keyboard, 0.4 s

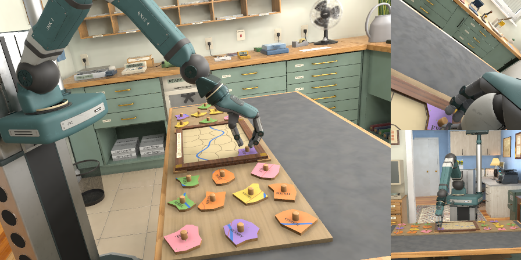R 97 324 762, 0 100 1, 96 0 -29, 13, tips 15 32 125, 24 60 125, 6 61 125. Camera 377, -4 34 94, 99 12 0

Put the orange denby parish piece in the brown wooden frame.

> a40 r9 s76 k3 e4 j1
